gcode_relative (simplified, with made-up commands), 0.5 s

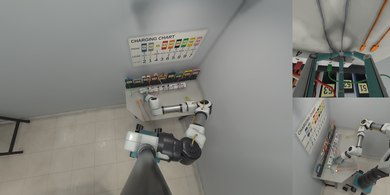R 462 98 24, 50 35 -79, -18 94 31, 23, tips 0 -18 200, 16 9 199, -16 9 199. Base. Camera 37 5 1078, 35 7 -93, 20 -98 0

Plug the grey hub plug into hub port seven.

G91 G1 X0.7 Y-0.1 Z-5.4 A0.0 B0.0 C0.0 S24.0
